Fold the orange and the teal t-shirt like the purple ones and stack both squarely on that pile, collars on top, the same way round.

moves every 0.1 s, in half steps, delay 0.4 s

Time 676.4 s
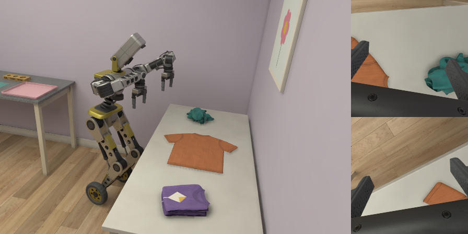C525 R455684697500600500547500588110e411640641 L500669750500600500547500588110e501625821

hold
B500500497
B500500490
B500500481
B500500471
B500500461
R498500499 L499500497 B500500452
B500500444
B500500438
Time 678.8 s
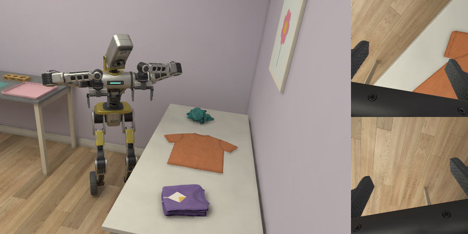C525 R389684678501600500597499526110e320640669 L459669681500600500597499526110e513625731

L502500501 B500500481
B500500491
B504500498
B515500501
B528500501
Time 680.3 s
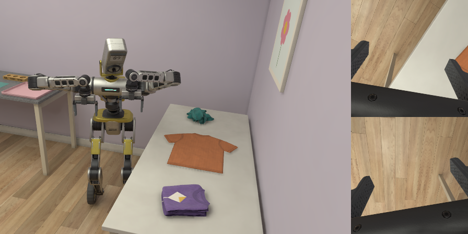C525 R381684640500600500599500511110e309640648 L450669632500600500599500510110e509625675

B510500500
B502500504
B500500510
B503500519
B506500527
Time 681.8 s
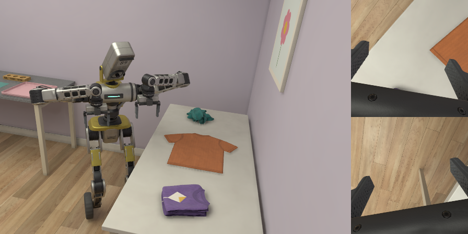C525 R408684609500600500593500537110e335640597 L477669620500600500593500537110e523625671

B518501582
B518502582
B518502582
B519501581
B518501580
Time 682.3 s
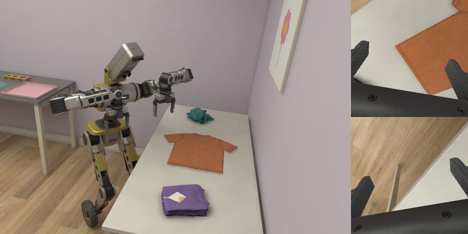C525 R437684604500600500578500562110e371640572 L500669635500600500578500562110e529625697

B517501577
B516501574
R500500500 B516501570
B515501566
B514501561
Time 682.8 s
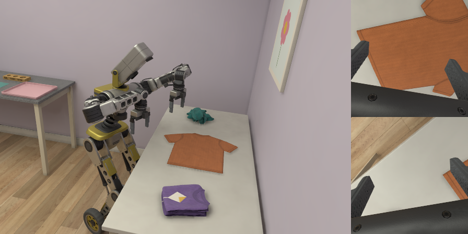C525 R469684609500600500556500583110e415640558 L519669657500600500556500583110e528625725

B512501555
B511500548
B509500541
B508500534
B506500526
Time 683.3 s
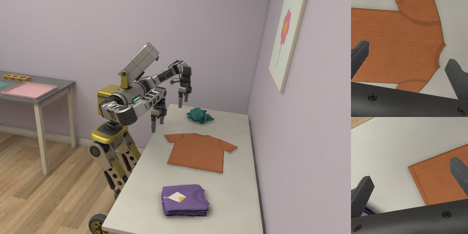C525 R492684620500600500533500594110e455640557 L529669679500600500533500594110e520625748

R498500499 L501500498 B504500518
L499500497 B502500510
B504500504
B514500500
B528500500
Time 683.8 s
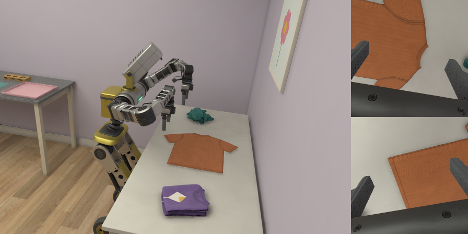C525 R503684628500600500520500598110e477640561 L532669691500600500520500598110e513625759

R505502499 L505502499 B537500500
B535500500
B523500500
hold
hold
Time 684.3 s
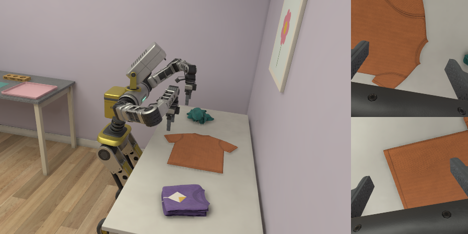C525 R512684627501600500519500598110e485640560 L539668691500600500519500598110e517625760

hold
hold
hold
hold
R498498487
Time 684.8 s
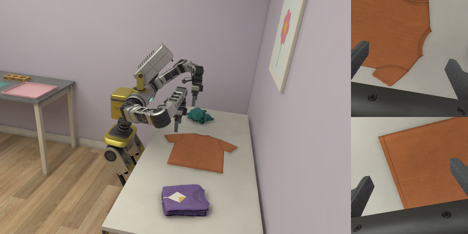C525 R520684625500600500519500598110e495640558 L547668689500600500519500598110e528625757

R496496470
R492494454
R491492439501500503500
R491490423
R488488412501500503500
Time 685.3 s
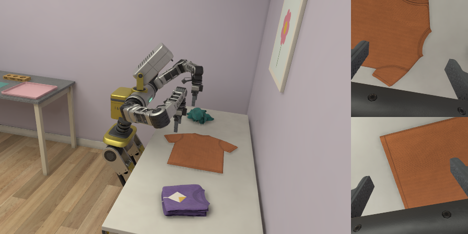C525 R520684623500600500519500598110e494640558 L547669689500600500519500598110e527625758

R487486407501500503500
R487486407e426514471
R487488407498502503500
R488486405
R489488406501500503500
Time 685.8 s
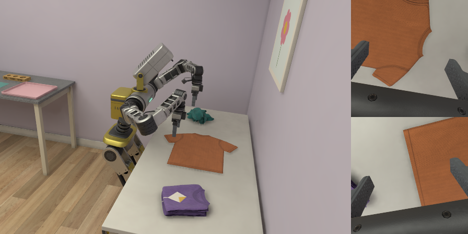C525 R517681603499600501519499598110e479645547 L547669689500600500519500598110e527625758

R488488408501500503500
R487488414498500503500e457508494
R489488420e455492497
R489488422499500502500e461484500
R490488425e464480502
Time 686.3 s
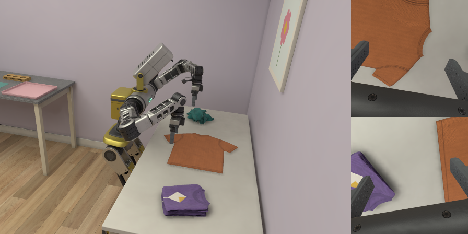C525 R513678578496600502519499598110e461650541 L547669689500600500519500598110e527625758

R492490426499502502500e470478504
R489490422499502502500e475480504
R488488417498500503500e484480504
R488488421e488480505
R489490431499500502500e491484504
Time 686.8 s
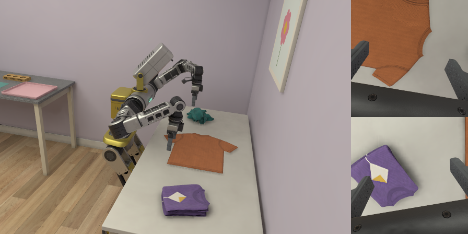C525 R510675556494600502519499598110e449649541 L547669689500600500519500598110e527625758

R493492445499502502500e498486503
R496496463e501490503
R498498483
hold
hold
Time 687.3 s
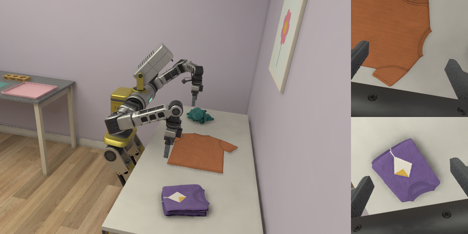C525 R507672536492600502520499598110e444644542 L547669689500600500519500598110e527625758

hold
hold
R510502506500500500460 L509506496498502499460
R522506515499500497460e512496500 L521512491499502497460
R533510526499500497460e519500499 L533518487499502495460
R542516536499500497475e528496500 L541522482499504495471
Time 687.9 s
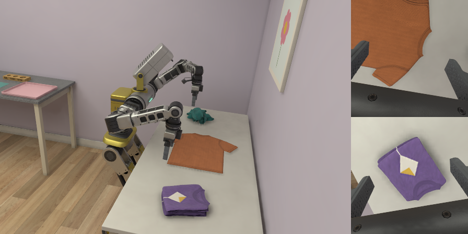C525 R506672533492600502520500598110e444643542 L547669689500600500519500598110e527625758

R553520544499500495500e537496500 L551528479497506494500
R562524552500500493500e538496501 L561532475496508491500
R568530558500500493500e548492505 L567538472495508488500
R573532561498498492500e550482510 L570542471495508488500
R575536562499500490500 L572544472495508488500
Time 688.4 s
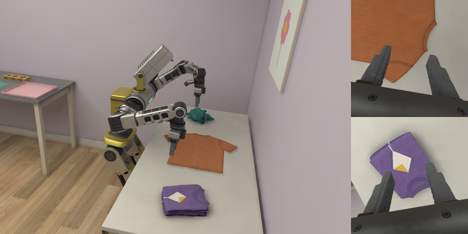C525 R513674538493600501520500598045e449642542 L554672686503600499521500598045e530627755

R572536560501500491500 L569544473495508488500
R569538556500500493500e557494514 L566544473495508488500
R570540554498500492500e558500515 L565544475495508488500
R569542553499500490500e556498519 L565544475494510487500
R565542551499500490500 L561546478494510487500
